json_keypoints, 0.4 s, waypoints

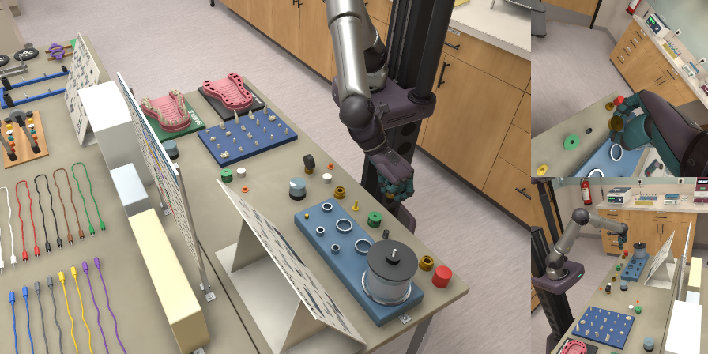R 270 490 186, -1 -1 -100, -55 83 0, 22, tips 15 27 125, 24 65 126, 6 64 125, -10 43 56, -22 42 51. Base. Camera 792 1080 923, -23 -70 -67, -94 35 -5
{"arm": {"points": [270.7, 490.5, 305.8, 281.8, 472.3, 185.8, 258.3, 507.5, 185.7], "thumb": [15.3, 27.2, 124.6], "index": [23.6, 65.2, 126.0], "middle": [6.4, 64.0, 124.9], "ring": [-10.0, 43.2, 55.8], "little": [-21.9, 42.1, 50.9]}, "base": [0.0, 0.0, 0.000]}

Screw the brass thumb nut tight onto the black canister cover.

{"arm": {"points": [333.1, 595.0, 328.7, 340.5, 583.5, 208.7, 325.0, 606.0, 208.7], "thumb": [18.2, 50.7, 117.3], "index": [21.7, 50.9, 121.6], "middle": [6.0, 55.2, 121.7], "ring": [-10.1, 43.5, 55.6], "little": [-21.2, 41.3, 51.5]}, "base": [-0.2, 0.0, 0.001]}
